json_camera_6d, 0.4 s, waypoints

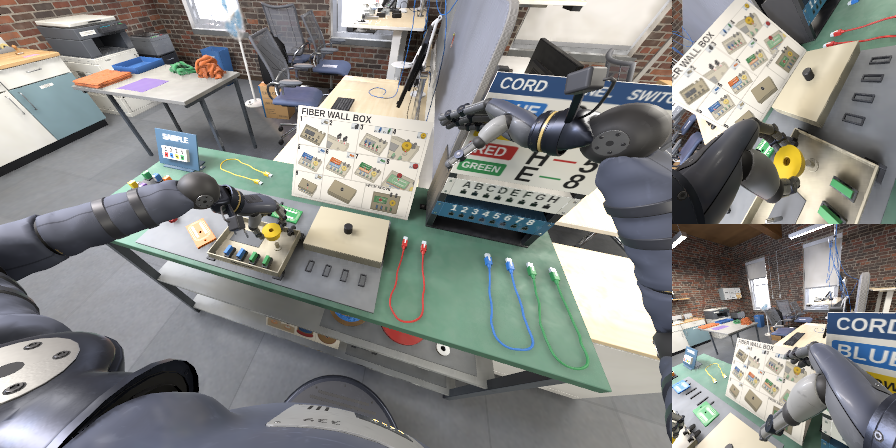R 225 -170 449, -71 22 67, 9 -91 40, 96, tips 15 -12 123, 21 106 124, 4 106 125, -13 107 122, -28 104 102. L -182 16 627, 0 64 76, -74 51 -43, 43, tips 15 -17 124, 24 -76 125, 6 -75 125, -10 -43 56, -22 -42 51. Base. Camera 562, 0 -65 -76
{"right": {"position": [0.225, -0.170, 0.449], "rotation": [-0.703, -0.342, -0.624, 0.091, -0.913, 0.397], "gripper": 0.096, "thumb": [0.015, -0.012, 0.123], "index": [0.021, 0.106, 0.124], "middle": [0.004, 0.106, 0.125], "ring": [-0.013, 0.107, 0.122], "little": [-0.028, 0.104, 0.102]}, "left": {"position": [-0.182, 0.016, 0.627], "rotation": [0.671, 0.569, -0.476, -0.742, 0.511, -0.435], "gripper": 0.043, "thumb": [0.015, -0.017, 0.124], "index": [0.024, -0.076, 0.125], "middle": [0.006, -0.075, 0.125], "ring": [-0.010, -0.043, 0.056], "little": [-0.022, -0.042, 0.051]}, "base": [0.000, 0.000, 0.000]}

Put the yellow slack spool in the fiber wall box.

{"right": {"position": [0.225, -0.170, 0.449], "rotation": [-0.703, -0.342, -0.624, 0.092, -0.913, 0.397], "gripper": 0.096, "thumb": [0.015, -0.012, 0.123], "index": [0.021, 0.106, 0.124], "middle": [0.004, 0.106, 0.125], "ring": [-0.013, 0.107, 0.122], "little": [-0.028, 0.104, 0.102]}, "left": {"position": [-0.172, 0.033, 0.623], "rotation": [0.683, 0.552, -0.478, -0.730, 0.520, -0.443], "gripper": 0.029, "thumb": [0.017, -0.046, 0.117], "index": [0.022, -0.060, 0.122], "middle": [0.006, -0.062, 0.121], "ring": [-0.010, -0.042, 0.056], "little": [-0.022, -0.042, 0.051]}, "base": [0.000, 0.000, 0.000]}
